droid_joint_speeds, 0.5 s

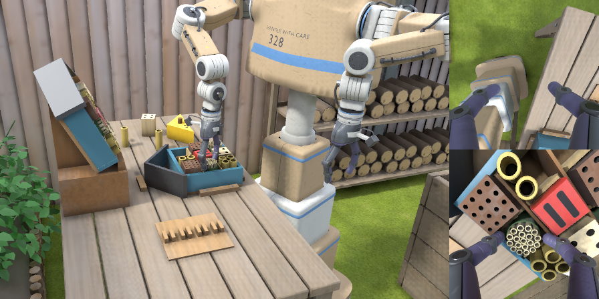R joints 85 -1 -117 78 -62 0 -30, 371 -76 87, 1 0 -100, -94 -35 -1, 54, tips 0 -36 146, 0 34 146. L joints 105 54 -118 126 -71 -2 -29, 299 332 190, 0 -1 -100, 99 -15 0, 68, tips 0 42 146, 0 -42 146. Torso joints 611. Base. Camera 1210 781 715, -65 -62 -44, -70 71 4

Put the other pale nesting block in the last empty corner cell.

[0.13, 0.05, 0.10, 0.13, -0.11, 0.07, 0.06, 0.57, 0.000, 0.000, 0.000, 0.000, -0.002, 0.000, 0.00, 0.00, 0.00, 0.00, 0.00, 0.00, 0.00, 0.46, 0.000, 0.000, 0.000, 0.000, 0.000, 0.000, 0.000, 0.000, 0.000, 0.000]
